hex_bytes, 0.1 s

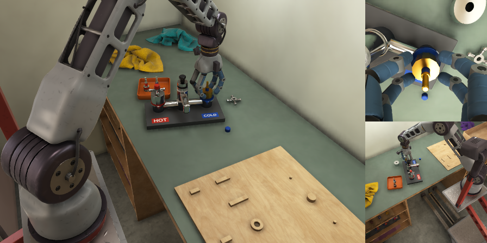R 86 607 914, 0 100 0, 85 1 52, 36, tips 19 -26 146, 18 25 147, -18 26 146, -18 -26 146. Base. Camera 690, 0 64 77, 100 1 0

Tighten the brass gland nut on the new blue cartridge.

80080080080180D552B81800800800800800800800800800800800800800800800
